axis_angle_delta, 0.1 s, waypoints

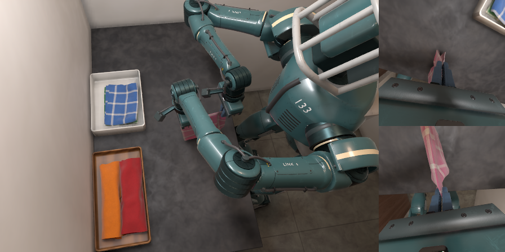R 263 -73 145, 5 1 -100, 16 -99 0, 5. L 410 -52 146, -4 0 -100, 15 -99 0, 4. Camera 511 372 1063, -12 -40 -91, -99 15 6

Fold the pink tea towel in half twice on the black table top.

right position: 0.2 -0.8 0.2; rotation: 0.19 0.02 0.98 6.2; gripper: 0.0
left position: 0.0 0.7 0.2; rotation: 0.14 0.06 0.99 6.1; gripper: 0.0
